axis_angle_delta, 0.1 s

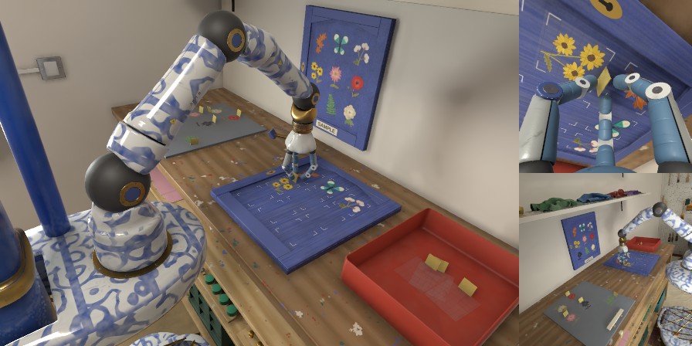R 585 77 42, 0 1 -100, 100 1 0, 24, tips 0 -20 146, 17 10 147, -17 10 146. Base. Camera -36 -562 593, 51 68 -53, 81 -58 3

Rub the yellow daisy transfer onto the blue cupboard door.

position: 0.0 0.0 -0.7; rotation: -0.04 -0.99 0.10 0.2; gripper: 2.4; thumb: 0.0 0.0 0.1; index: 0.0 0.0 0.0; middle: 0.0 0.0 0.0
base: 0.0 0.0 0.0
